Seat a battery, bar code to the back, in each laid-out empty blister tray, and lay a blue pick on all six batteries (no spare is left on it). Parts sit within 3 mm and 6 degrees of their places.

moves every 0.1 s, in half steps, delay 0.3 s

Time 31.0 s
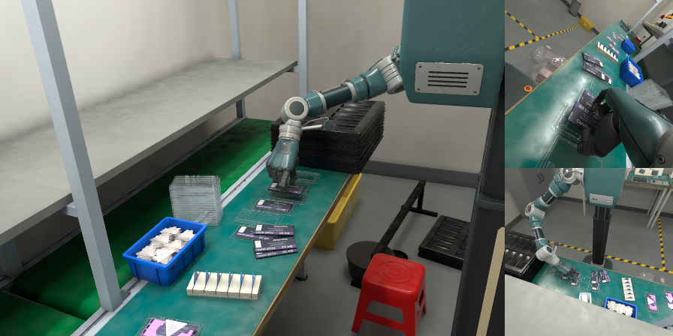C525 R517647521500600500460500408023t516520607i517572608m506545563r490542556l478541551e599578563

hold
hold
R502510498
R504522498498500500500
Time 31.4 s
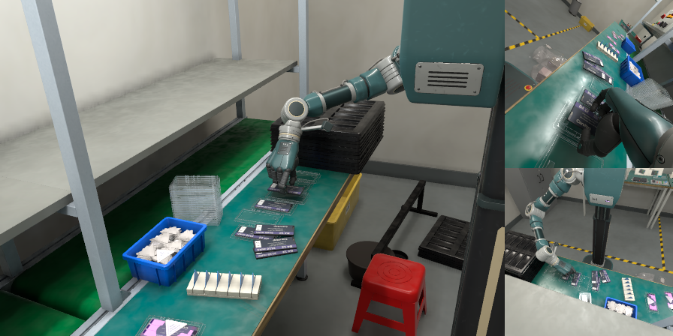C525 R517647521500600500460500408023t516520607i517572608m506545563r490542556l478541551e599579563

R504522498
R500512498
hold
hold
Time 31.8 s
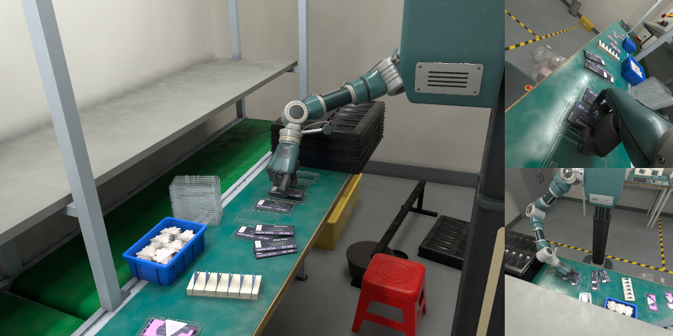C525 R518650521500600499460499408023t516520607i517572608m506545563r490542556l478541551e599580562

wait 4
R502498500
hold
hold
hold
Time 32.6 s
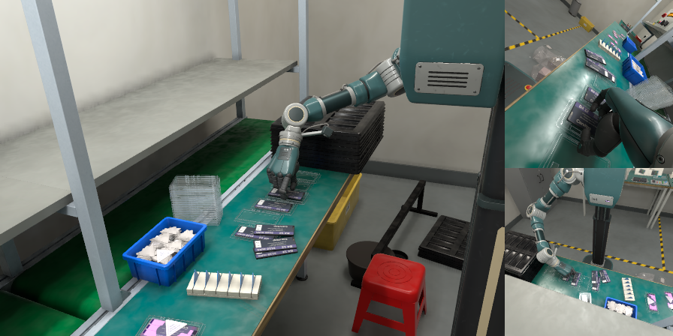C525 R517651521500600499460499408023t516520607i517572608m506545563r490542556l478541551e599580562

R500500496t500503499i501496498
Rt501500500i500499500
Rt500499500i500501500
R500498498500498500500t499498500i499502500
Rt499497500i500504500m500500501r500500501l500500501
R500496498t499496500i499505499m500499505r500500503l500499503
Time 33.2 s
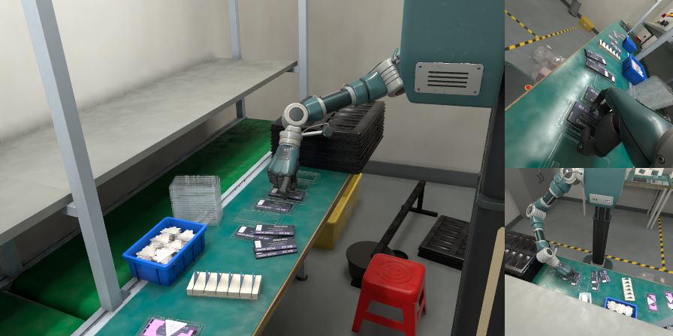C525 R517651521500600499460499408024t517520607i517572608m506545563r490542556l478541551e599580562

R500484496m500498507r500499503l501497504
R499470490m500498508r500498507l501498505
R495460471502496500500i500501500m500500506r500499505l500500503
R491460451502490500500l500500502
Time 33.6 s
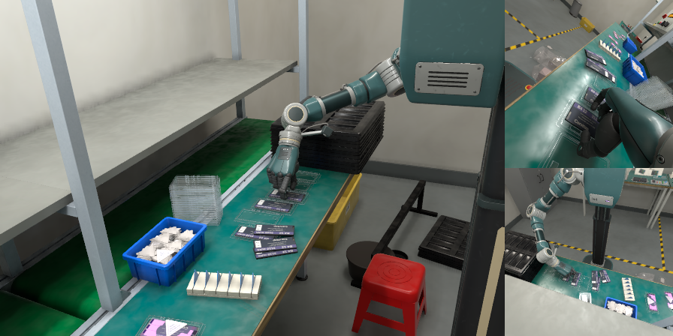C525 R517650521500600499461499408029t516517607i516577608m506544566r490542558l478541553e599580562

R484470424500486500500m500500502r500500502l500500502
R480484407500484500500m500500501r500500502l501499502
R481496397500484500500m500500501r500500502l501500502
R481498397500482500500
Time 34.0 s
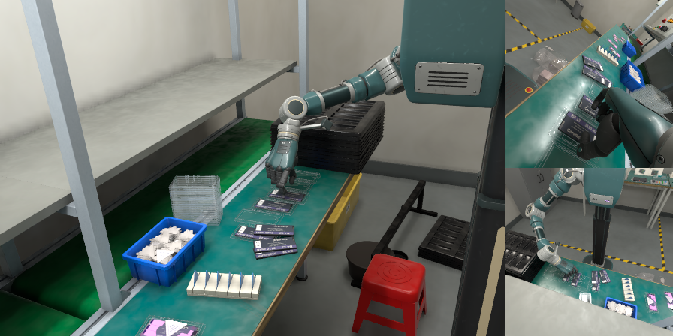C525 R516643514500600500465500406030t516516607i516578607m506544573r490541564l478539557e595580562

R481500399500482500500e440524461
R480500401500484500500e440520459
R483502414500486502500
R487506430500488502500
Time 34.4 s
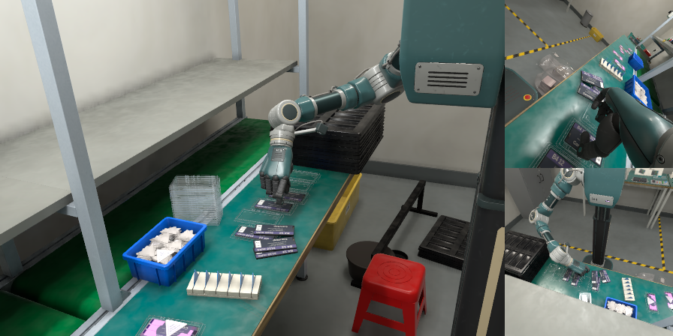C525 R512642494500600499477499403030t516516607i516578607m506544574r490541566l479539559e583586554

R491510455500492500500
R495512471500496500500
R497510488
R501506494
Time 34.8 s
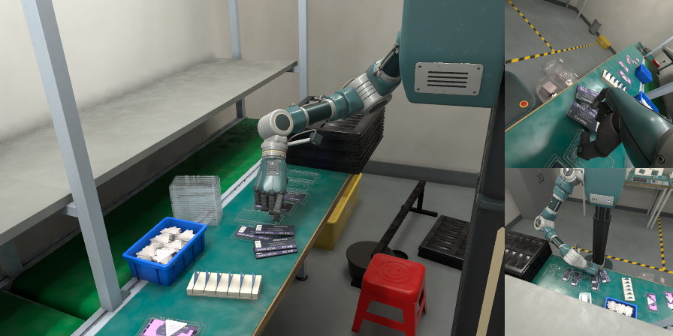C525 R508643478500600499486499401030t516516607i516578607m506544574r490541566l479539559e575589547

hold
hold
hold
R502512498498500500500
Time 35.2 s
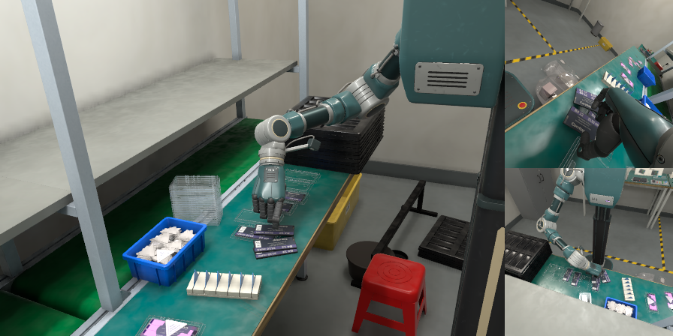C525 R508645476500600499487499401030t516516607i516578607m506544574r490541566l479539559e574590546

R502524498
R502528498498500500500
R500522498
R502516498
R502512496
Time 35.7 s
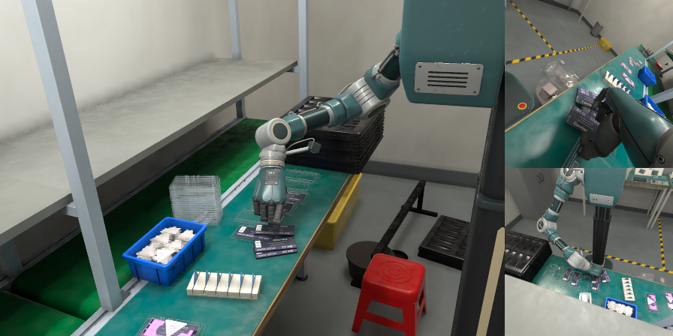C525 R508648476500600498487498401030t516516607i516578607m506544574r490541566l479539559e575591545

hold
hold
R500500498
hold
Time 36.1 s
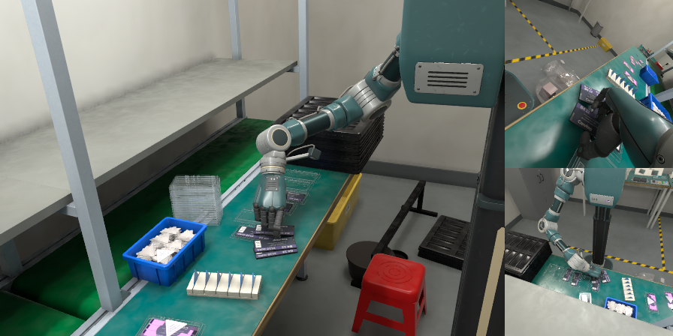C525 R508651476500600498487498401030t516516607i516578607m506544574r490541566l479539559e575592544

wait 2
Rt501505499i501495500
R500498498
Rt501505500i501495500
Rt500503500i500495500
Rt500502500
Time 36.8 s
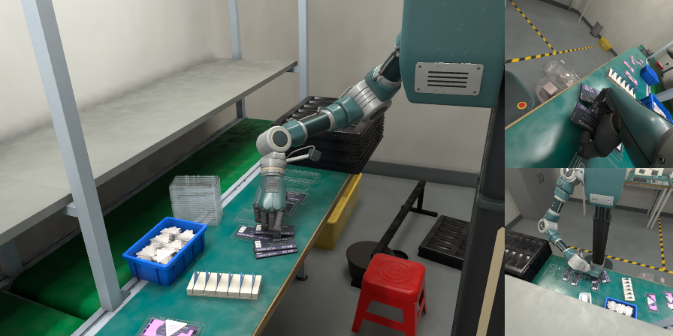C525 R508651476500600498487498401025t516519606i517575607m506544574r490541566l479539559e575592544

Rt500499500i500499500
Rt500502499i501497499m500500498r500500499l500500499
Rt500505499i501495498m500500497r500500497l500500497
R502494498m500500497l501500497
R502482498t500507498i501492498m500500497r500500497
